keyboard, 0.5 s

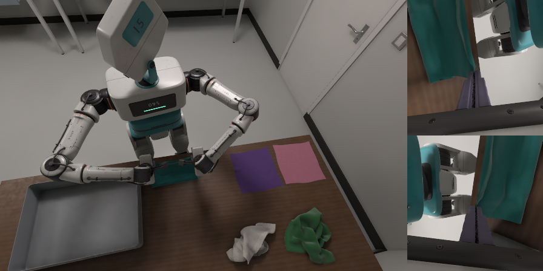R -200 975 400, -4 85 52, 17 52 -84, 2. L 8 976 442, -17 85 50, -17 -52 84, 2. Base. Camera 1888, 5 86 51, 100 -6 0

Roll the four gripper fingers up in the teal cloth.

R> a7 f55 w36 i6 j1 z3 L> a7 f55 w37 i6 j1 z2
